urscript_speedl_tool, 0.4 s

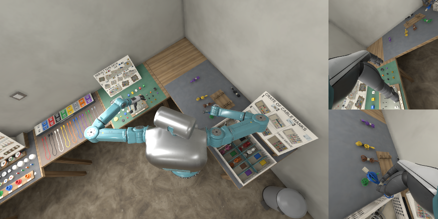R 212 1294 470, 0 98 -21, 37 20 91, 2, tips 15 35 124, 16 59 126, 7 44 66. L -413 1142 540, 0 100 0, -62 0 -78, 96, tips 15 12 123, 21 -106 124, 4 -106 125. Base. Camera 1450, -16 91 38, 98 17 0

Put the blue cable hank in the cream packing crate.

speedl(in_tool([-0.284, -0.031, 0.042, 0.44, -0.05, 1.14]), a=5) # right
rq_move(255) # right
set_thumb([-0.001, 0.011, -0.004]) # right
set_index([0.002, -0.010, -0.005]) # right
set_middle([0.000, 0.002, -0.003]) # right
speedl(in_tool([0.000, 0.000, 0.000, 0.00, 0.00, 0.00]), a=5) # left
rq_move(0) # left
set_thumb([0.000, 0.000, 0.000]) # left
set_index([0.000, 0.000, 0.000]) # left
set_middle([0.000, 0.000, 0.000]) # left
set_base([0.000, 0.000, 0.000])
